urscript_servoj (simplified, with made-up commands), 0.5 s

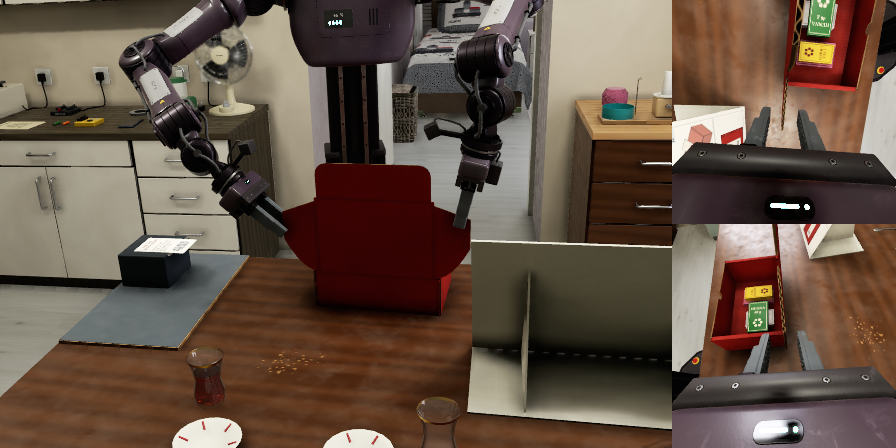R joints 32 56 -53 89 -46 15 32, 496 -172 171, 22 73 -64, 95 -30 -1, 34. L joints 87 18 -111 49 -68 24 17, 598 152 206, -8 -21 -97, -95 30 2, 34. Torso joints 852. Base. Camera 1788 -88 658, -93 1 -35, 3 100 -5
right: servoj([0.5534, 0.9853, -0.9229, 1.5460, -0.8057, 0.2619, 0.5667])
right: rq_move(177)
left: servoj([1.5103, 0.3224, -1.9323, 0.8573, -1.1915, 0.4265, 0.2899])
left: rq_move(176)
set_torso([0.852])
set_base([0.000, 0.000, 0.0000])

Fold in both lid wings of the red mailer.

right: servoj([0.5666, 0.9341, -0.9435, 1.5021, -0.8040, 0.2466, 0.5433])
left: servoj([1.4763, 0.3080, -1.9339, 0.8373, -1.1624, 0.4133, 0.2916])
